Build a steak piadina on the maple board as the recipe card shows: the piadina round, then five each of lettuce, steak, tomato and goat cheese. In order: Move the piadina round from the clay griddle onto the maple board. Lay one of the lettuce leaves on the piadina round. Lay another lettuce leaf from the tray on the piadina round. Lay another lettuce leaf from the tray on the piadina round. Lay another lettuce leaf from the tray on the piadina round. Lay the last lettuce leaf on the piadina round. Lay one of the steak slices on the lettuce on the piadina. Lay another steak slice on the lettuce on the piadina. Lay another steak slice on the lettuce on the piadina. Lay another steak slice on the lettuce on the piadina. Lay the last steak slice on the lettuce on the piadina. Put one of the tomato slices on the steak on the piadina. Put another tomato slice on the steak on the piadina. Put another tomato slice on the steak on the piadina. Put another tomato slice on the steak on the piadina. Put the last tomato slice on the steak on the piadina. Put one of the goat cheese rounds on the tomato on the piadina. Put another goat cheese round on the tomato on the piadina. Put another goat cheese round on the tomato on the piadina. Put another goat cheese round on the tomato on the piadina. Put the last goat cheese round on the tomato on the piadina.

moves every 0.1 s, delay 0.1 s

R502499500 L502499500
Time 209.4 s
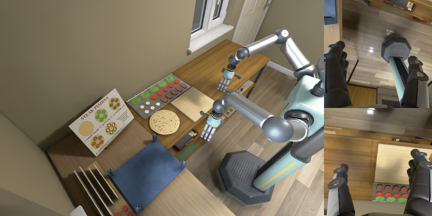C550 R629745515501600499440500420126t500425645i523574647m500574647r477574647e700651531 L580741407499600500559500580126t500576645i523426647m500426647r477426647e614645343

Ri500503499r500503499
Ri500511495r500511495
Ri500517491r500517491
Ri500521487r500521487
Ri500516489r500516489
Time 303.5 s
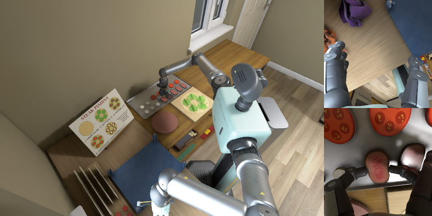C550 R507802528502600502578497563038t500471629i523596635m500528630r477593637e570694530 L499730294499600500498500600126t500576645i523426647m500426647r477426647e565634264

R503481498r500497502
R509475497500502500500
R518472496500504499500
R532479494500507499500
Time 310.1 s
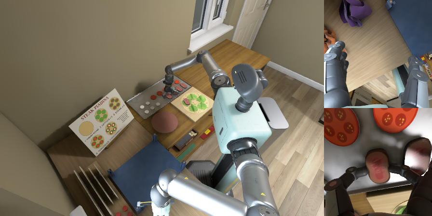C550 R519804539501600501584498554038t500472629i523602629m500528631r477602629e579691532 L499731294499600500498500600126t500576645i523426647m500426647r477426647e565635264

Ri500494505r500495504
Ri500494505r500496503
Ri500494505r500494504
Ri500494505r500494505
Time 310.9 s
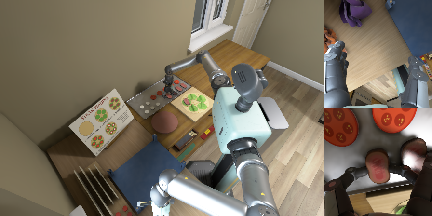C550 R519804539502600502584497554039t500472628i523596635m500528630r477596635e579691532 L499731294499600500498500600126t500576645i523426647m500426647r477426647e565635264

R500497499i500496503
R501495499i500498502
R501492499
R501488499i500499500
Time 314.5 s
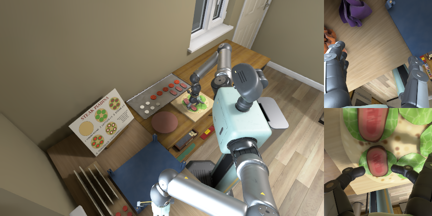C550 R571793499507600504584492554049t500466630i523600631m500533631r477595635e613677531 L499731294499600500498500600126t500576645i523426647m500426647r477426647e565634264

R487487518500498501500e506500498
R479491528500497501500e500501500
R474496535499497501500e495503502
R471498539499496501500e490505503
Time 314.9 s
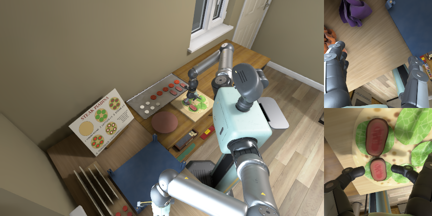C550 R564789509505600504582493557050t500465630i523600631m500533631r477595635e616676530 L499731294499600500498500600126t500576645i523426647m500426647r477426647e564634264

R470499541499496501500e485506504
R470499541499497501500e482507504
R470499540500497501500e480507505
R472499539500496501500
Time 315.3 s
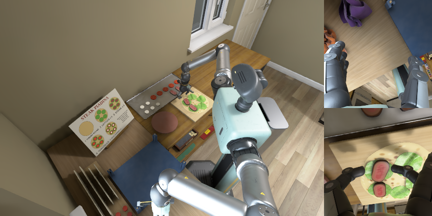C550 R550789527504600502579495561050t500465630i523600631m500533631r477595635e611678531 L499731294499600500498500600126t500576645i523426647m500426647r477426647e565635264

R470499540500496502500
R471503539500496501500
R474509534500497501500
R480516527500498501500
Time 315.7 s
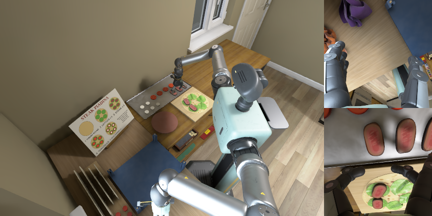C550 R536790545502600502575497566050t500465630i523600631m500533631r477595635e600682533 L499730294499600500498500600126t500576645i523426647m500426647r477426647e565634264

R489520516
R497518506
R501511500
hold
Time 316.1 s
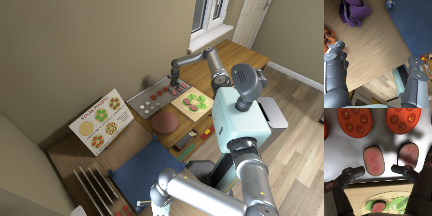C550 R532798551502600501574498567050t500465630i523600631m500533631r477595635e591685534 L499730294499600500498500600126t500576645i523426647m500426647r477426647e565634264

hold
hold
R500499499500499500500
hold
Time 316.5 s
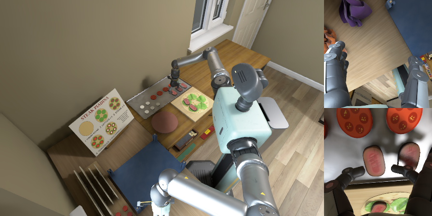C550 R532799551502600502574498567050t500465630i523600631m500533631r477595635e591686534 L499730294499600500498500600126t500576645i523426647m500426647r477426647e565634264

R502496500
R504490502
R509487507
R517490514500498500500
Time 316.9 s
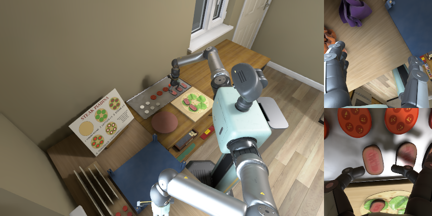C550 R533796552502600502573498568050t500465630i523600631m500533631r477595635e592685534 L499730294499600500498500600126t500576645i523426647m500426647r477426647e565634264

R522495520500497500500
R525500523500497501500
R522506520
R513511512500499500500
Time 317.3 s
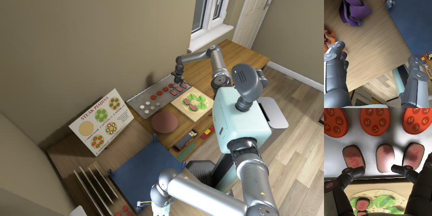C550 R542795561501600502571498571050t500465630i523600631m500533631r477595635e597682533 L499730294499600500498500600126t500576645i523426647m500426647r477426647e565634264

R506510505
hold
hold
hold
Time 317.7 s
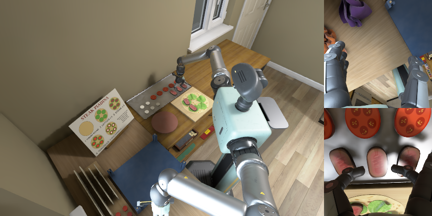C550 R544799563501600501570498571050t500465630i523600631m500533631r477595635e597683533 L499731294499600500498500600126t500576645i523426647m500426647r477426647e565634264

R502499499
R501503499
R501510498
R501513498
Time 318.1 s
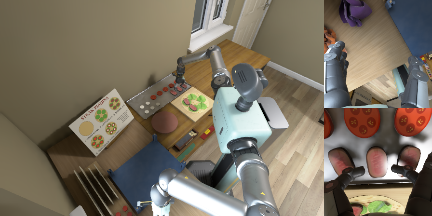C550 R545800563501600502570498571050t500465630i523600631m500533631r477595635e597683533 L499730294499600500498500600126t500576645i523426647m500426647r477426647e565634264

R501512498
R501508499r500505496
Rr500505496
Rt500500501r500506495
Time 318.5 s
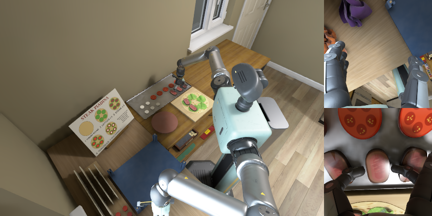C550 R545804563501600501570498571049t500466629i523600631m500533631r477598634e595684534 L499730294499600500498500600126t500576645i523426647m500426647r477426647e565634264

Rm500500501r500505495
Rr500503497
Rt500503500i500502498m500496500r500501499
Rt500507500m500493500
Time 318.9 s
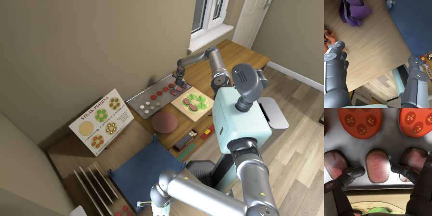C550 R545804563501600501570499571049t500466629i523600631m500532631r477601631e595684534 L499731294499600500498500600126t500576645i523426647m500426647r477426647e565634264

Rt500510500m500490500
Rt500510500m500489500
R502503500t500502499m500497499
Rt500504499i500502498m500496498r500501499
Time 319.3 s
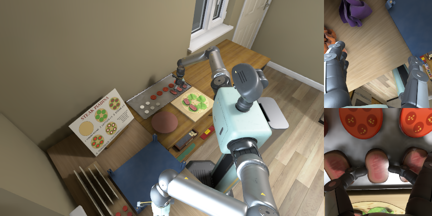C550 R544804563500600501570499571038t500471630i523599632m500527632r477600631e595684534 L499731294499600500498500600126t500576645i523426647m500426647r477426647e565634264

Ri500499500m500495498r500499501
Ri500498501m500495498r500497502
Rt500504499i500498501r500497502
Ri500499501r500497502
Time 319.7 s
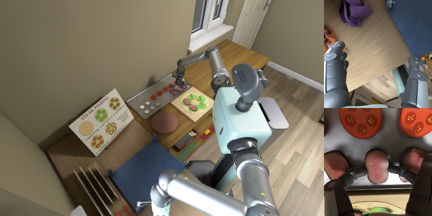C550 R545804563501600501570499571039t500470629i523597634m500527631r477598633e595684534 L499731294499600500498500600126t500576645i523426647m500426647r477426647e565634264

Ri500499501r500494504
Rr500494505
Rr500494504
R501502499
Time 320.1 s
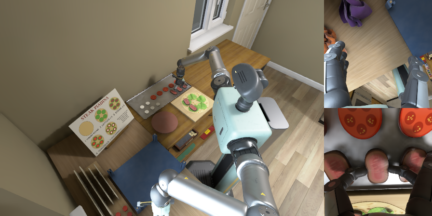C550 R545804563501600502570498571038t500470629i523597634m500526630r477596635e595684534 L499731294499600500498500600126t500576645i523426647m500426647r477426647e565634264

R501500500r500497502
R501499500r500495504
R501497500
R501494499r500496503
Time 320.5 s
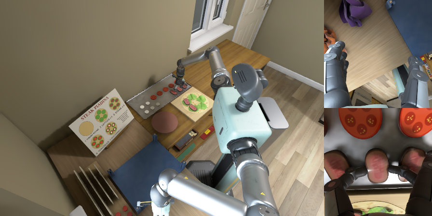C550 R545803563501600501570498571038t500471629i523596635m500526630r477594636e595684534 L499730294499600500498500600126t500576645i523426647m500426647r477426647e565634264

R502489499r500499501e507500501
R502482499
R506476495500501500500r500501499
R515471489500503500500r500503498
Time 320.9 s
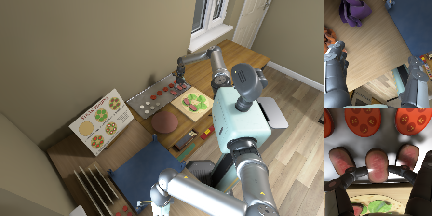C550 R545798562501600502570498571038t500471629i523596635m500526630r477593637e598683533 L499730294499600500498500600126t500576645i523426647m500426647r477426647e565634264

R525474480500505499500
R536484472501506499500
R542493467501507499500e539487490
R545497465501508499500e540489487
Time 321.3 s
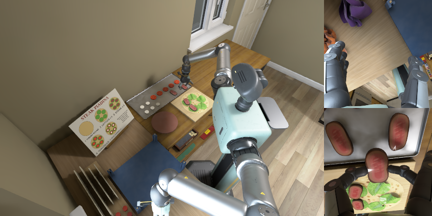C550 R557789553503600503576496565037t500471629i523596635m500526630r477594636e611677531 L499730294499600500498500600126t500576645i523426647m500426647r477426647e565634264

R544500465500508499500e536490486
R544500466500508498500e533489485
R543500466500508499500e532488483
R544502466500508499500e530489482
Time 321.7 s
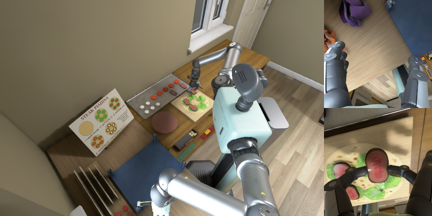C550 R576789538505600504583494555037t500471629i523596635m500526630r477595636e628672525 L499730294499600500498500600126t500576645i523426647m500426647r477426647e565634264

R538507470501507499500e524494485
R529515477500506499500
R518519486
R508517495500501500500
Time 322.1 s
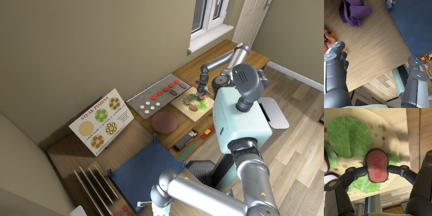C550 R591794526507600503588493546037t500471629i523596635m500526630r477595636e639669518 L499730294499600500498500600126t500576645i523426647m500426647r477426647e564634264

R503513499
hold
R501500499
hold
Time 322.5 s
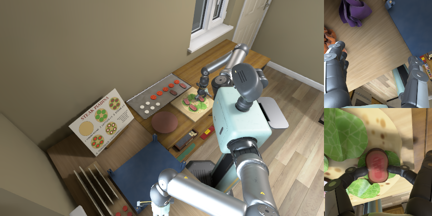C550 R592798525507600503589493546037t500471629i523596635m500526630r477595636e638671519 L499730294499600500498500600126t500576645i523426647m500426647r477426647e564634264

hold
hold
hold
R501500500
hold
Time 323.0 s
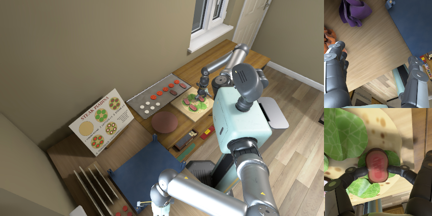C550 R592798525507600503589493546037t500471629i523596635m500526630r477595636e638671519 L499731294499600500498500600126t500576645i523426647m500426647r477426647e564634264

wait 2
Rm500497499r500502499
R501501500t500499500i500503498m500501500r500504497
Rt500496501i500504496m500505501r500505496
R501499499t500495501i500506494m500505501r500506495
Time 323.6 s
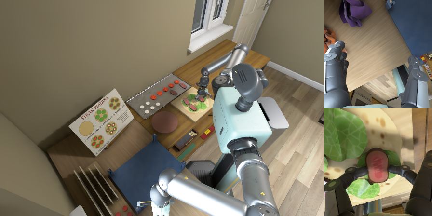C550 R592799525507600503589493546040t500470629i523597634m500528631r477597634e637671520 L499731294499600500498500600126t500576645i523426647m500426647r477426647e564634264

R501496499t500495500i500507494m500504500r500505496
R502494500t500497500i500506495
R502490500i500503497m500501500e505497496
R501487500i500502498r500502498e506496495
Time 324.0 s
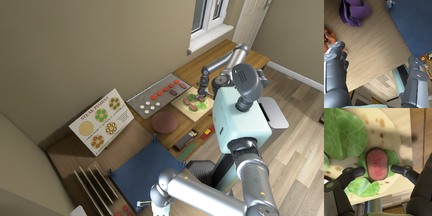C550 R592797525507600503589493546049t500466630i523602630m500532631r477601631e638670519 L499730294499600500498500600126t500576645i523426647m500426647r477426647e564634264

R497484504e502494497
R494482510500499500500e501494498
R485486521500496501500e493498504
R477492533499494501500e484503511
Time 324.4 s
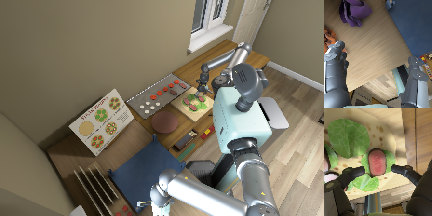C550 R590790529506600504588493547049t500466630i523602629m500533631r477601631e640668517 L499731294499600500498500600126t500576645i523426647m500426647r477426647e564634264

R472496540499493501500e477508515
R469498544499493501500e472510517
R468499545499493501500e470511517
R468499545500493502500
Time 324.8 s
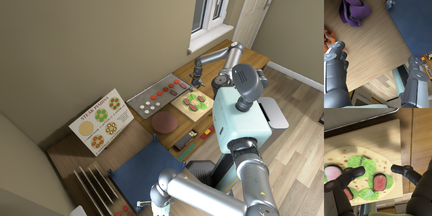C550 R577788547504600502582495556049t500466630i523603629m500533631r477601631e630671523 L499730294499600500498500600126t500576645i523426647m500426647r477426647e564634264

R469500544500493501500
R469501544500493501500
R472508539500493501500
R477515532500494501500
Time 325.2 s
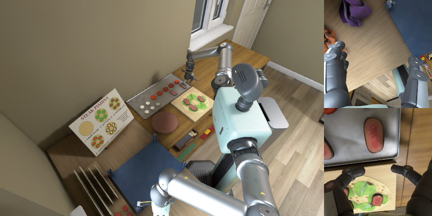C550 R563790567502600501576497565049t500466630i523603629m500533631r477601631e614675530 L499730294499600500498500600126t500576645i523426647m500426647r477426647e564634264

R487520519500497501500
R496520507
R501512501
hold
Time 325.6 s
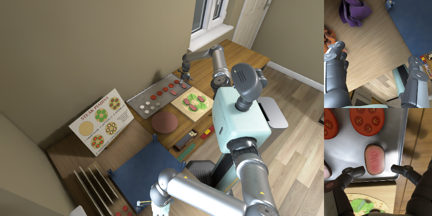C550 R558798574502600501573498568049t500466630i523603629m500533631r477601631e602681533 L499730294499600500498500600126t500576645i523426647m500426647r477426647e565634264

hold
hold
hold
hold
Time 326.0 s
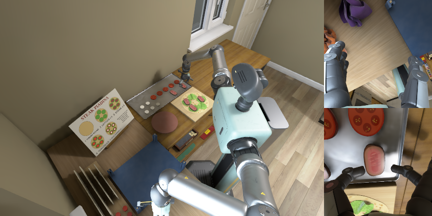C550 R558798574501600501573498568049t500466630i523603629m500533631r477601631e601681533 L499730294499600500498500600126t500576645i523426647m500426647r477426647e565634264

R497506498500502500500
R494512497500504500500
R495513498501504500500
R499511499
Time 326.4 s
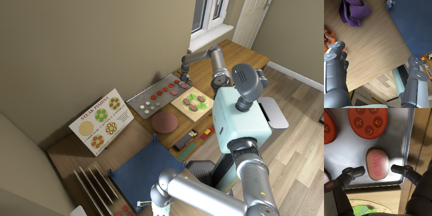C550 R556802574502600501576498565049t500466630i523603629m500533631r477601631e599683533 L499730294499600500498500600126t500576645i523426647m500426647r477426647e565634264

hold
R502502500500500500500
hold
hold
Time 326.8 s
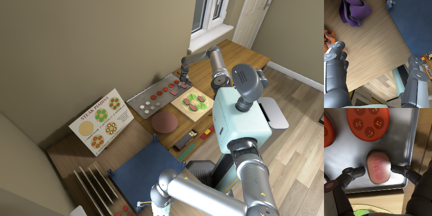C550 R555804574501600501576498564049t500466629i523603629m500533631r477601631e597684533 L499731294499600500498500600126t500576645i523426647m500426647r477426647e565634264

Rt500501501m500498500r500502498
Rt500505500m500495500
R502503499t500508500m500491500
Rt500511500m500489500
R502502500t500511500m500489500
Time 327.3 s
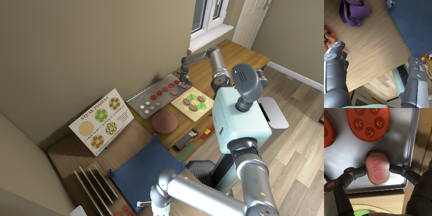C550 R555804574501600501577498564041t500470628i523603629m500529631r477600631e597684533 L499731294499600500498500600126t500576645i523426647m500426647r477426647e565634264

Rt500502500i500498502m500497499r500501499
Rt500502499i500494505m500496498r500499501
Rr500498502
Ri500495504r500497502
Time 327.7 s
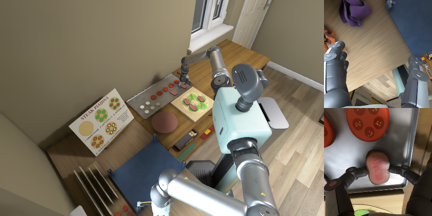C550 R555804574501600501577498564038t500472628i523599632m500528630r477599632e597684533 L499731294499600500498500600126t500576645i523426647m500426647r477426647e565634264

Ri500495504
Ri500495504r500498501
Rr500496503
Ri500498501r500494504
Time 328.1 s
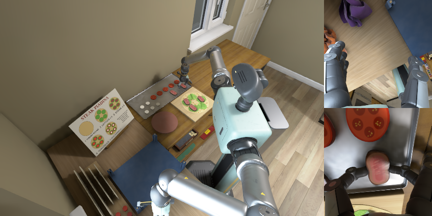C550 R555804574501600501577498564038t500472628i523594636m500528630r477596635e597684533 L499731294499600500498500600126t500576645i523426647m500426647r477426647e565634264

R502501499i500499500
R502500499i500499501
R501498499i500497502
R501496499
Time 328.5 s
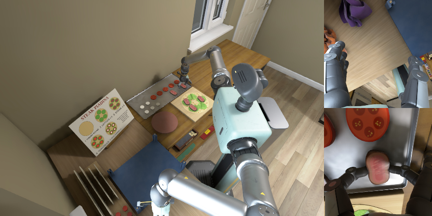C550 R555804574502600502577498564038t500472628i523593637m500528630r477592637e597684533 L499730294499600500498500600126t500576645i523426647m500426647r477426647e565634264

R502494499i500500499
R502491499i500499500
R501485499
R502479497e512497499
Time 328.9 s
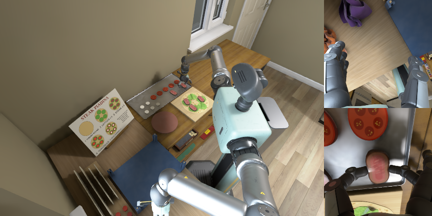C550 R556801574502600502576498564038t500472629i523591638m500528630r477590638e599683533 L499730294499600500498500600126t500576645i523426647m500426647r477426647e565634264

R505474491500503500500
R508472482500506500500
R515479468501509499500
R519489457501512498500
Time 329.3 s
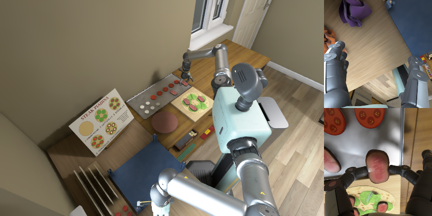C550 R558791568502600502580497559038t500472629i523590638m500528630r477590638e607679532 L499730294499600500498500600126t500576645i523426647m500426647r477426647e565634264

R521495452501514498500e528493492
R521498451501514499500e528496491
R521501452500514499500e522497492
R520504455500513498500e516497494
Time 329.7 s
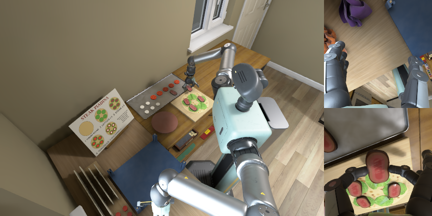C550 R566789550505600503590494544038t500472629i523590638m500528630r477590638e620675528 L499731294499600500498500600126t500576645i523426647m500426647r477426647e565634264

R515512465500510498500
R510518476500507499500
R505518487499504500500
R502515496
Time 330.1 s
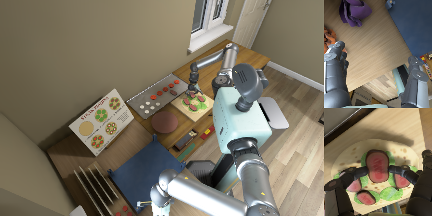C550 R573795533507600503596492528038t500472629i523590638m500528630r477590638e624675527 L499731294499600500498500600126t500576645i523426647m500426647r477426647e564634264

R502508500500500500500
hold
hold
hold
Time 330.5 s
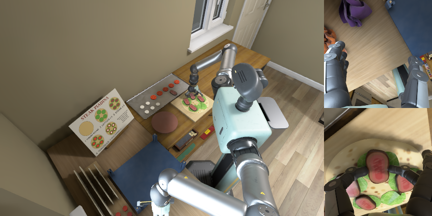C550 R573798533508600502596492528038t500472629i523590638m500528630r477590638e622676528 L499730294499600500498500600126t500576645i523426647m500426647r477426647e564634264

R500499499
hold
hold
R500499499
hold
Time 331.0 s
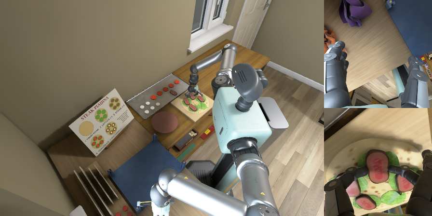C550 R573798533508600502596492528038t500472629i523590638m500528630r477590638e622676528 L499730294499600500498500600126t500576645i523426647m500426647r477426647e564634264

hold
hold
R501500499t500502499i500501500m500497499r500501500
R501501499t500499500i500506496m500500501r500506496
Rt500495501i500509493m500504501r500510492
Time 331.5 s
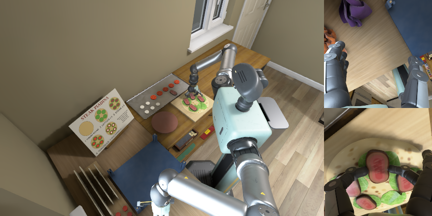C550 R573798533508600502596492528038t500472629i523591638m500528630r477591638e622676528 L499730294499600500498500600126t500576645i523426647m500426647r477426647e564634264

R501499500t500494501i500511492m500504501r500510492
R501496500t500495501m500504500
R501493500r500504497
R501490499t500499500m500501500
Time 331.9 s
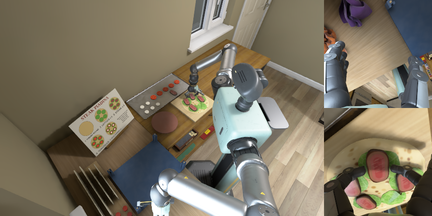C550 R573798533508600502596492528048t500466630i523602629m500532632r477602630e622676528 L499730294499600500498500600126t500576645i523426647m500426647r477426647e564634264

R501487499
R497484501500498500500e505499498
R490482504500496500500e500501500
R476486509500491501500e488503505
